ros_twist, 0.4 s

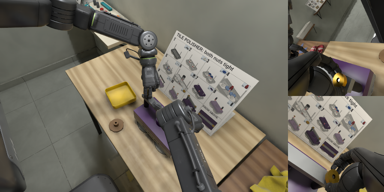R 502 -98 174, -3 0 -100, 100 -7 -3, 26, tips 12 20 105, 20 58 105, 4 58 105, -9 35 48, -19 34 44. L 499 114 173, 4 0 -100, 50 87 2, 26, tips 13 -20 105, 21 -58 105, 6 -58 105, -8 -36 48, -18 -35 43. Base. Camera 213 -239 724, 38 49 -79, 80 -60 0

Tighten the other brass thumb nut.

right_twist: {linear: {x: -0.003, y: 0.000, z: 0.000}, angular: {x: 0.08, y: 0.00, z: 1.72}}
right_gripper: {position: 0.036}
right_thumb: {thumb_x: 0.000, thumb_y: -0.014, thumb_z: 0.001}
right_index: {index_x: 0.000, index_y: 0.009, index_z: 0.000}
right_middle: {middle_x: 0.000, middle_y: 0.014, middle_z: 0.000}
right_ring: {ring_x: 0.000, ring_y: -0.003, ring_z: 0.006}
right_little: {little_x: -0.001, little_y: -0.001, little_z: 0.003}
left_twist: {linear: {x: -0.001, y: 0.003, z: 0.000}, angular: {x: -0.07, y: 0.00, z: 1.79}}
left_gripper: {position: 0.038}
left_thumb: {thumb_x: -0.001, thumb_y: 0.019, thumb_z: 0.000}
left_index: {index_x: -0.001, index_y: -0.017, index_z: 0.000}
left_middle: {middle_x: 0.000, middle_y: -0.014, middle_z: 0.000}
left_ring: {ring_x: 0.000, ring_y: 0.004, ring_z: 0.008}
left_little: {little_x: -0.001, little_y: 0.002, little_z: 0.006}
cmd_vel: {linear: {x: 0.000, y: 0.000}, angular: {z: 0.000}}
